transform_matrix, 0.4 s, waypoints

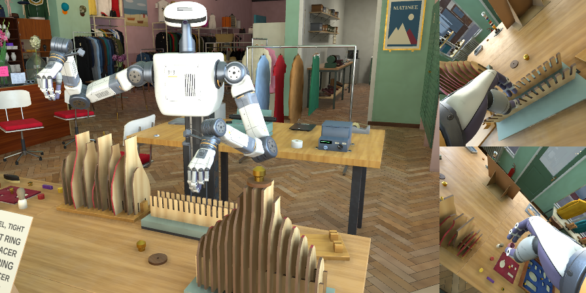R 369 -461 440, 0 0 -100, 100 0 0, 17, tips 15 31 125, 24 63 126, 6 63 125, -10 40 66, -22 39 60. L 498 170 148, 0 -1 -100, -98 19 0, 13, tips 15 -35 125, 21 -63 126, 3 -63 125, -10 -40 66, -21 -39 59. Base. Camera 1727 565 637, -94 -24 -26, -24 97 -1
right matrix: 0.000 1.000 0.000 0.369 1.000 0.000 0.001 -0.461 0.001 0.000 -1.000 0.440; gripper: 0.017; thumb: 0.015 0.031 0.125; index: 0.024 0.063 0.126; middle: 0.006 0.063 0.125; ring: -0.010 0.040 0.066; little: -0.022 0.039 0.060
left matrix: -0.192 -0.981 0.002 0.498 -0.981 0.192 -0.012 0.170 0.011 -0.004 -1.000 0.148; gripper: 0.013; thumb: 0.015 -0.035 0.125; index: 0.021 -0.063 0.126; middle: 0.003 -0.063 0.125; ring: -0.010 -0.040 0.066; little: -0.021 -0.039 0.059
base: 0.000 0.000 0.000

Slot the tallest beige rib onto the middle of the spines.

right index: 0.023 0.063 0.126; middle: 0.006 0.063 0.126; ring: -0.010 0.040 0.067; little: -0.021 0.039 0.059
left matrix: -0.145 -0.989 -0.002 0.500 -0.989 0.145 -0.014 0.219 0.014 0.000 -1.000 0.206; gripper: 0.023; thumb: 0.015 -0.027 0.125; index: 0.023 -0.066 0.126; middle: 0.006 -0.066 0.125; ring: -0.010 -0.040 0.067
